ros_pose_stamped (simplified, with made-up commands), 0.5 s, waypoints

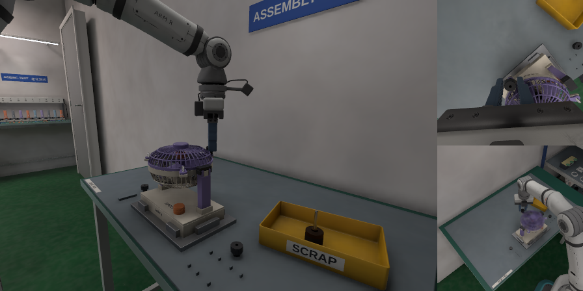R 556 -282 167, 0 1 -100, -80 -59 0, 25. Base. Camera 98 -593 275, 83 53 -19, 54 -84 1
pose: {position: {x: 0.5564, y: -0.2823, z: 0.1666}, orientation: {x: -0.893, y: 0.450, z: 0.003, w: 0.004}}
gripper: {position: 0.0255}
base: {forward: 0.0000, left: 0.0000, turn_left: 0.000}

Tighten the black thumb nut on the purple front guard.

pose: {position: {x: 0.5570, y: -0.2796, z: 0.1686}, orientation: {x: -0.961, y: 0.276, z: 0.005, w: -0.002}}
base: {forward: -0.0004, left: 0.0000, turn_left: 0.000}
